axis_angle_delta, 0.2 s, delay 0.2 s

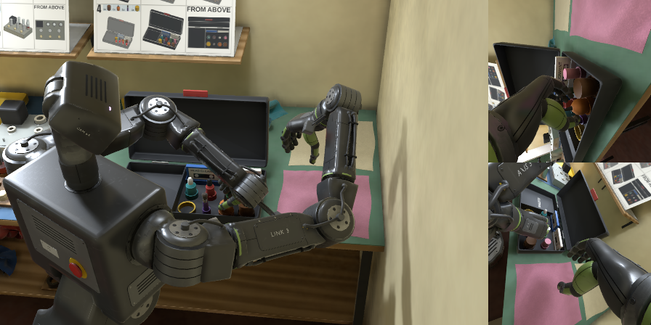R 558 -145 1017, 1 0 -100, 9 100 0, 59, tips 15 10 124, 21 84 125, 4 84 125, -12 85 122, -28 87 109. L 431 5 876, -17 65 -74, -97 -24 1, 38, tips 16 -19 124, 22 -73 126, 3 -71 125, -13 -66 122, -28 -68 109. Base. Camera -446 -770 1953, 60 49 -63, 60 -80 -4

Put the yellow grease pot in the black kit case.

right position: 0.0 0.0 0.0; gripper: 5.9; thumb: 0.0 0.0 0.0; index: 0.0 0.0 0.0; middle: 0.0 0.0 0.0; ring: 0.0 0.0 0.0; little: 0.0 0.0 0.0
left position: 0.1 1.0 4.8; rotation: 0.01 -0.01 -1.00 4.7; gripper: 4.1; thumb: 0.0 0.1 0.0; index: -0.1 -0.2 0.0; middle: 0.0 -0.3 0.0; ring: 0.0 -0.9 0.0; little: 0.0 -0.9 0.0
base: 0.0 0.0 0.0
